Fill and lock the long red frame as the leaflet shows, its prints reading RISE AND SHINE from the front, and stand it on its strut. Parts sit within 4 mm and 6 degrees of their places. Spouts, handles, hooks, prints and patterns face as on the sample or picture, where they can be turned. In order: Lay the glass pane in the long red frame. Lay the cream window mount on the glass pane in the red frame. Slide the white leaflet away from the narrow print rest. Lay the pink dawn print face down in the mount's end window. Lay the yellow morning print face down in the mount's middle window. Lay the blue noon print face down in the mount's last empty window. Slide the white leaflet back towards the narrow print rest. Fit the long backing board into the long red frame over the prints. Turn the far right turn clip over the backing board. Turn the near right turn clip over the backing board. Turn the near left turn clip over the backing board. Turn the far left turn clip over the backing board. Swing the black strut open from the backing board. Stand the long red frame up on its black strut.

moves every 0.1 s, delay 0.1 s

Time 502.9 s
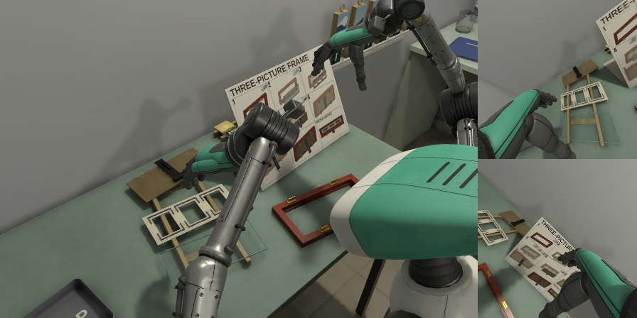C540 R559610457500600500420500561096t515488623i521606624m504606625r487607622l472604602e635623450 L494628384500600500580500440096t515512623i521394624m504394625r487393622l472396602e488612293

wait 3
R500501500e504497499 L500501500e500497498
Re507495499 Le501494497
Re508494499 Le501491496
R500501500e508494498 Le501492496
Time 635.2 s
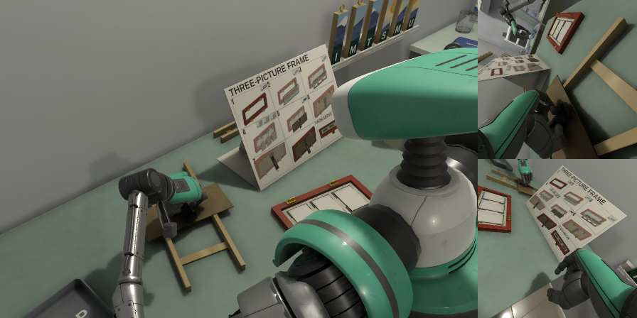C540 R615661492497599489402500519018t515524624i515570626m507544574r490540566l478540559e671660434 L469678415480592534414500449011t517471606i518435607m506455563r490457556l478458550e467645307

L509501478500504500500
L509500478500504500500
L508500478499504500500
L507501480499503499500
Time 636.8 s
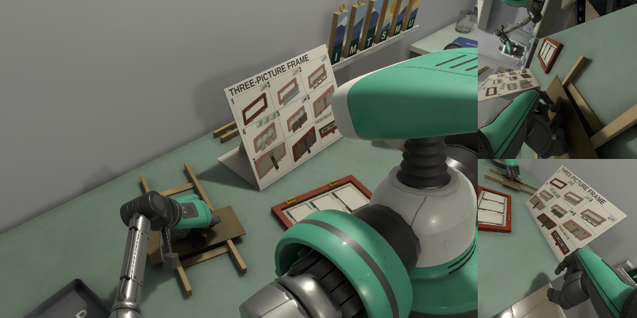C540 R615661492497599490402500519018t515524624i515570626m507544574r490540566l478540559e671660434 L475678399484592535410500457021t517478606i517428607m506456568r490460560l478460555e470632293

Lm500501505r500500502l501501504
Lr500500502
Lr500500502
Lr500500502l500500501
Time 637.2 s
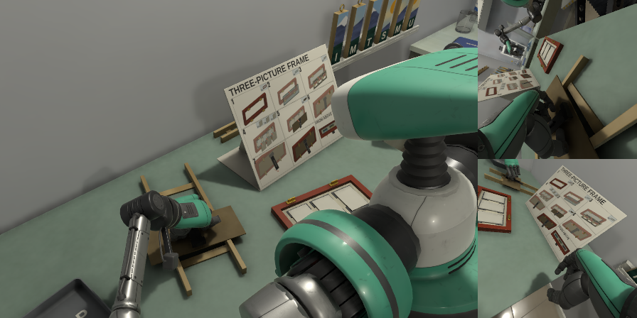C540 R615661492497599490402500519018t515524624i515570626m507544574r490540566l478540559e671660434 L475678399484592535410500457021t517478606i517428607m506457574r490460564l479461559e470632293

L500499500r500500502
L500495500r500500502
L500489500500501500500
L499485502500504498500
L498484506501507494500t500497500i500502500
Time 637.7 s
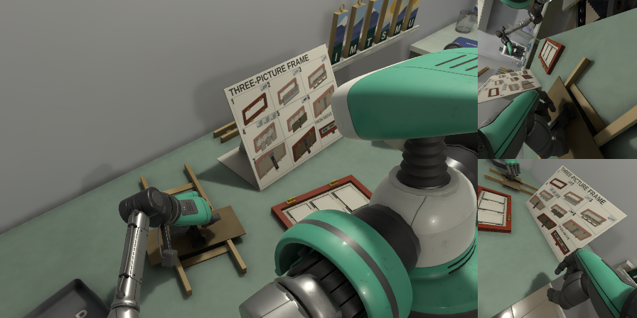C540 R615660492497599490402500519018t515524624i515570626m507544574r490540566l478540559e671660434 L475674400486592536408502460021t517478606i517428607m506457574r490460566l479461559e470633294

L496489512501512490500t500496500i500505501e492525527
L495494517502517487500t500497500i500502500
L495497519502520485500t500498499i500502499
L495499520502521484500t500501500i500501500
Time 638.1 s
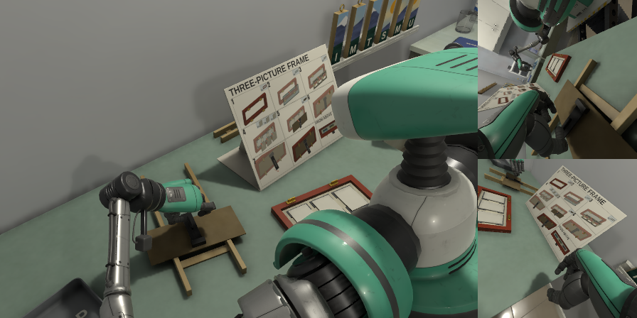C540 R615661492498599490402500519018t515524624i515570626m507544574r490540566l478540559e671660434 L474671406512591539404520482016t517475606i517431607m506457574r490460566l479461559e467646309

L496500520502521484500t500502500i500501500
L496500519502520485500t500499500i500503500m500500499r500500499l500500499
L497500514502515489500t501500500i500501500m500499500r500500501l501500500
L499500509501510493500t500497499i500503499m500500499r500500499l500500499
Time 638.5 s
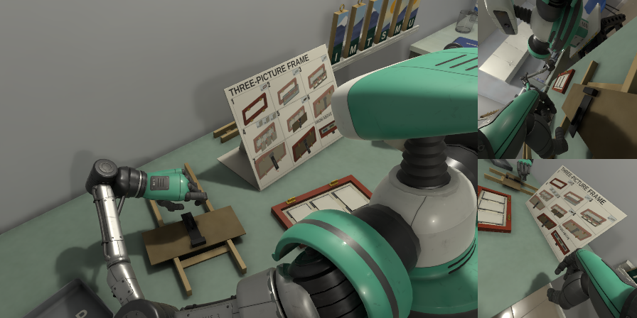C540 R615661493498599490402500519018t515524624i515570626m507544574r490540566l478540559e671660434 L474670414542584534409541511015t517475606i517433607m506457573r490460565l479461559e467653331

L499500504500505497500t500499500i500499500m500500501r500500501l500500501
hold
hold
hold
L500508501
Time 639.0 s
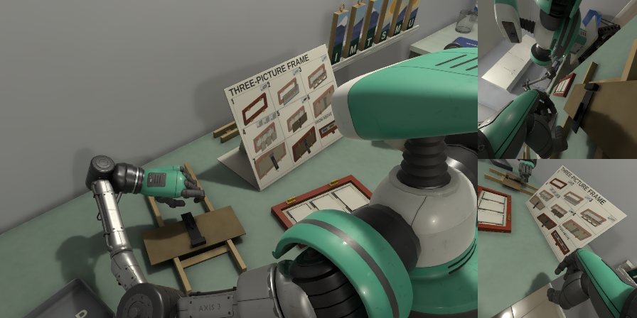C540 R615661492497599490402500519018t515524624i515570626m507544574r490540566l478540559e671660434 L474670415546583532411544515014t517474606i517432607m506457574r490460566l478461560e467653335

L500516502
L500520502
L500518501
L500513499
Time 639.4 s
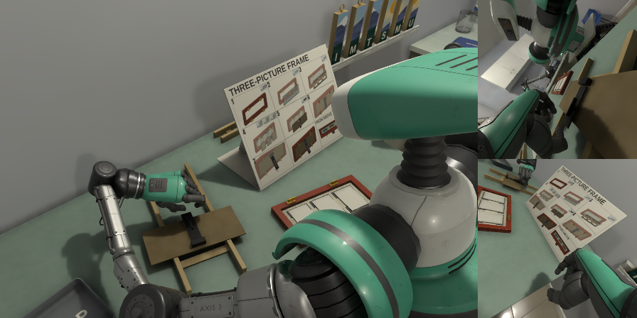C540 R615661492497599489402500519018t515524624i515570626m507544574r490540566l478540559e671660434 L474677416546583532411544515014t517474606i517432607m506457574r490460566l478461560e468656336

L501508497
L502504494
L503501492
L504499492
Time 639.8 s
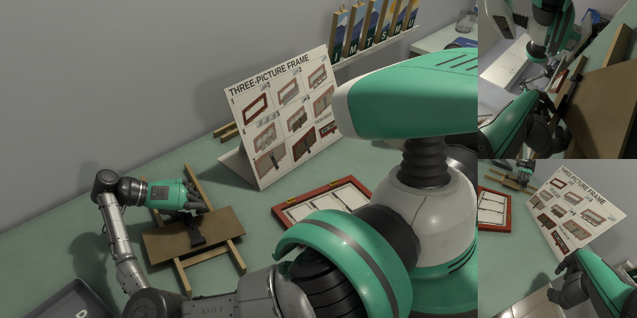C540 R615661492497599489402500519018t515524624i515570626m507544574r490540566l478540559e671660434 L475680414546583532411543515014t517474606i517432607m506457574r490460566l478461560e468657333

L504499493
hold
hold
L500500500
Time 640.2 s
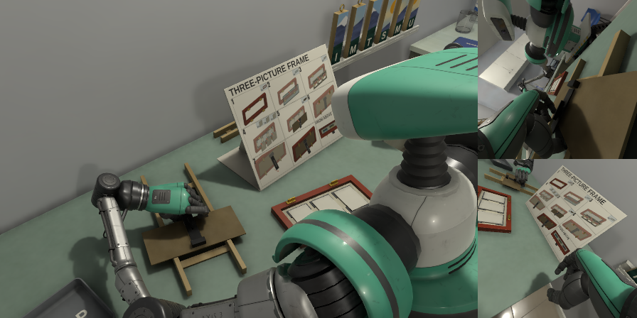C540 R615661492497599490402500519018t515524624i515570626m507544574r490540566l478540559e671660434 L476680412546583532411543515014t517474606i517432607m506457574r490460566l478461560e468657331

hold
hold
L500503500
L500506500
L500507499
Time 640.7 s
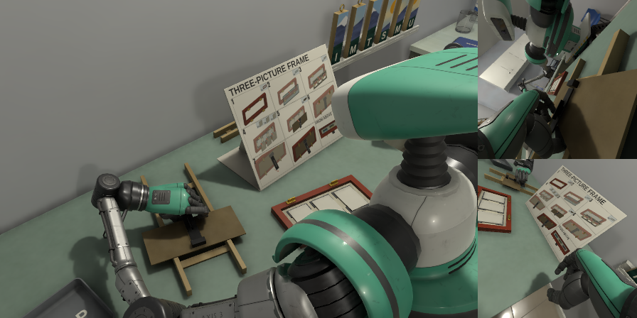C540 R615660492497599490402499519018t515524624i515570626m507544574r490540566l478540559e671660434 L476681412546583532411544515015t517474606i517431606m506457574r490460566l478461560e469657331

L500508499499500501500i500501501
L501508499500500505500i500502502
L501508499501500509500
L501508499501500512500i500503503
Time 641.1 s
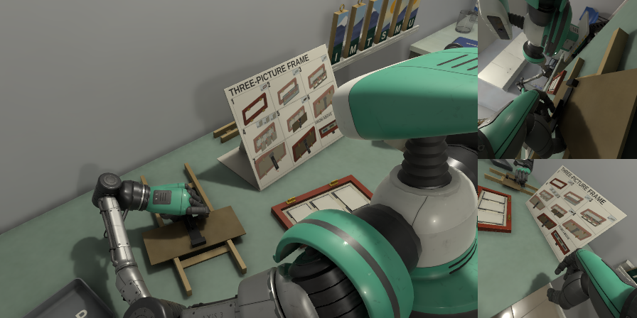C540 R615661492497599490402499519018t515524624i515570626m507544574r490540566l478540559e671660434 L476681412541585533409538515015t517474606i517431606m506457574r490460566l478461560e468657330

L501509499501500513500i500503504
L501510498501500513500
L501510498502500513500i499500503
L500511498502500513500t500496499i500501502m500500499r500500499l501500499
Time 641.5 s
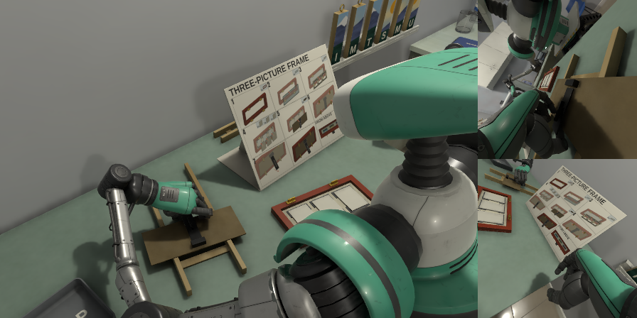C540 R615661492497599489402499519018t515524624i515570626m507544574r490540566l478540559e671660434 L476680412525590536403521516015t517475607i518432605m506457574r490460566l478461560e467655327

L500510498501500514500t500493498i500503501m500500497r500500497l501500497
L500510497501500514500t500492498
L499509497502501514500m500500497r500500497l501500497
L498510497502501514500m500500497r500500497l501500497
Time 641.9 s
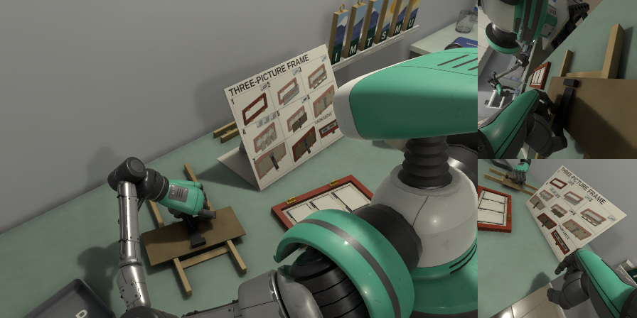C540 R615661492497599489402499519018t515524624i515570626m507544574r490540566l478540559e671660434 L476680412508592538401502516010t517471606i518434603m506457571r490460563l479461557e467653324

L499510498502500514500m500500497r500500497
L499511498502500514500i500502503m500500497r500500497l500500498
L499511497502500514500t501497498m500500497r500500497l500500498
L498512497501500513500i500501504m500500497l500499498
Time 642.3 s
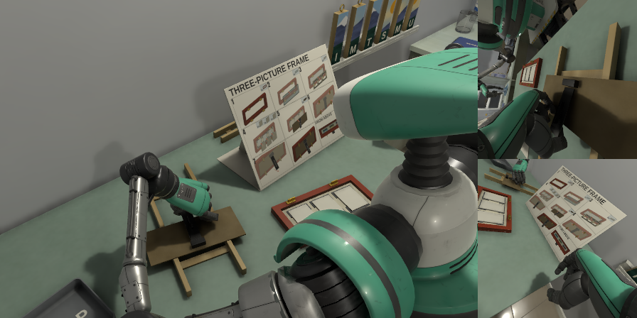C540 R615661492497599490402499519018t515524624i515570626m507544574r490540566l478540559e671660434 L475679412492591541402484516012t517472606i518434603m506457567r491460560l479461554e466651321

L498512497501500510500t500497499i499500504m500500497r499499498
L498513497500501507500m500499498l500499499
Lt500497499r499498499l500499500
L498514499500500504500m500499500
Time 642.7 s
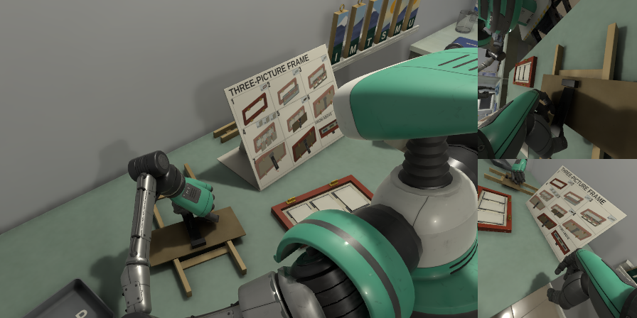C540 R615661492497599490402499519018t515524624i515570626m507544574r490540566l478540559e671660434 L475678412487590542404478516012t517472606i518435603m506456564r490459558l479459553e466650320

Lt500498499i499498503m500500501r500499500
Lm500500502r500500501l500500501
L497513500t500499500i499497504m500501503r500500502
L497512502t500502500i499496504m500500506l501501504
L496511505t500504501i499496504m500500506r500501506l500501503
L494509508i499495504m500500506
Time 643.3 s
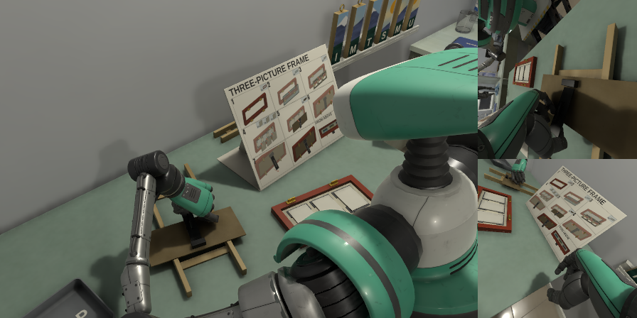C540 R615660492497599490402499519018t515524624i515570626m507544574r490540566l478540559e671660434 L475678412487590541404478516013t517473607i518435604m506456569r490459560l479460555e466650321

L493504510t500502499i499495505r500501505l500500502
L495498509i499495506r500500502
L497490504499497502500i499495505
L499483498498494500500t499504500i498492504r500500501l500500502
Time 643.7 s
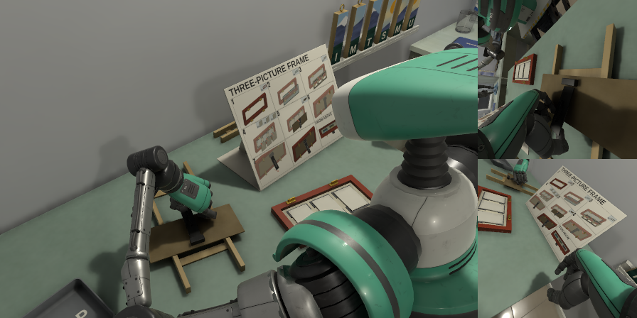C540 R615661492497599489402500519018t515524624i515570626m507544574r490540566l478540559e671660435 L473677415485590541404477516018t517476606i517431608m506456574r490460565l478460558e465650324

L502483491494489496500t499505500i499494501
L502488485490483493500t500503500i500498498
L502493482487479492500t500501500i501501497l501501501
L503496481486477491500
